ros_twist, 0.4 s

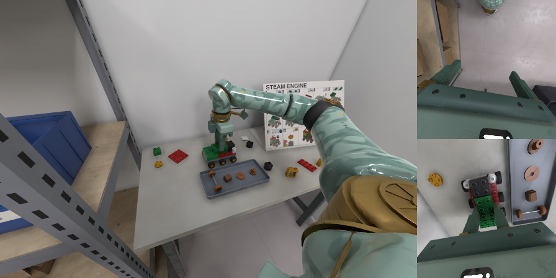R 507 -390 72, -1 0 -100, -92 39 1, 30. L 225 463 152, 0 -1 -100, -86 50 0, 110. Base. Head -42 36. Camera 206 -58 428, 60 -54 -59, -67 -74 0

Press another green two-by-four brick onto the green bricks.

right_twist: {linear: {x: 0.000, y: 0.000, z: -0.025}, angular: {x: 0.00, y: 0.00, z: 0.00}}
right_gripper: {position: 0.020}
left_twist: {linear: {x: 0.000, y: 0.000, z: 0.000}, angular: {x: 0.00, y: 0.00, z: 0.00}}
left_gripper: {position: 0.110}
cmd_vel: {linear: {x: 0.000, y: 0.000}, angular: {z: 0.000}}
head: {pan: 0.00, tilt: 0.00}
